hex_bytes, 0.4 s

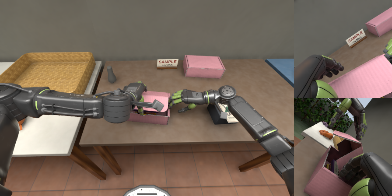R 139 513 381, -55 83 6, -82 -56 10, 48, tips 14 16 124, 21 78 126, 4 79 125, -12 78 122, -27 80 109. L -18 419 352, 18 94 28, -9 29 -95, 92, tips 15 7 124, 21 -100 126, 4 -100 125, -12 -101 122, -27 -100 105. Base. Head 0 49. Camera 593, 0 75 66, 100 0 0

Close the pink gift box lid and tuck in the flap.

8107B889580180A8068288008008008008008008008008008008008008008008008007FE81980D7FA8020A8800800800800800800800800800800800800800800800800800800800800
